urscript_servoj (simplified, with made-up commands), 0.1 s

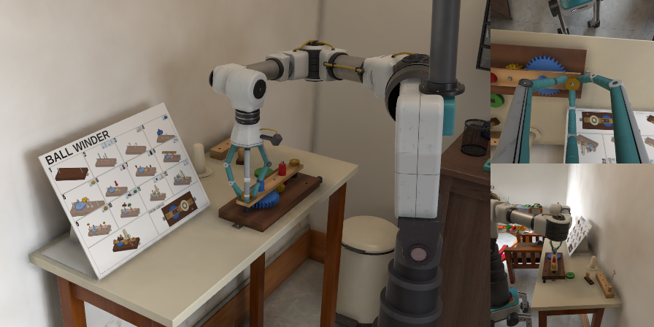R joints 84 47 -80 115 -96 95 -158, 433 -127 74, 0 0 -100, 71 71 0, 23, tips 0 -18 199, 16 10 199, -16 9 199. Torso joints 300. Base. Camera 63 1324 869, 23 -88 -43, -97 -25 1
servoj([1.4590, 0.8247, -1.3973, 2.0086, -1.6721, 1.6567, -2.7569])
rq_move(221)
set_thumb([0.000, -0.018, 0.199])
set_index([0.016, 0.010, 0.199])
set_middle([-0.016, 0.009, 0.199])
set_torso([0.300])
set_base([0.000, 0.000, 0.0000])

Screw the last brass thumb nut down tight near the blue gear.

servoj([1.4468, 0.8229, -1.3798, 2.0077, -1.6760, 1.6659, -2.3628])
rq_move(243)
set_thumb([0.000, 0.005, 0.192])
set_index([-0.009, -0.005, 0.188])
set_middle([0.009, -0.005, 0.189])
